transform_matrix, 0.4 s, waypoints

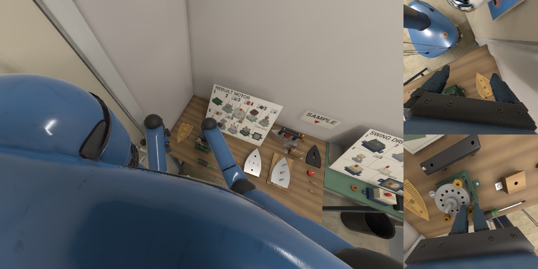R 413 138 106, 0 1 -100, -21 -98 0, 16. L 299 351 157, 1 0 -100, 61 79 0, 94. Base. Camera 88 26 903, 41 19 -89, 42 -91 0
right matrix: 0.977 -0.214 -0.005 0.413 -0.214 -0.977 0.006 0.138 -0.006 -0.005 -1.000 0.106; gripper: 0.016
left matrix: -0.792 0.611 0.006 0.299 0.611 0.792 -0.002 0.351 -0.006 0.002 -1.000 0.157; gripper: 0.094
base: 0.000 0.000 0.000

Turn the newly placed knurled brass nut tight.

right matrix: 0.382 -0.924 0.002 0.413 -0.924 -0.382 0.007 0.139 -0.005 -0.005 -1.000 0.106; gripper: 0.010
left matrix: -0.792 0.611 0.006 0.298 0.611 0.792 -0.002 0.351 -0.006 0.002 -1.000 0.157
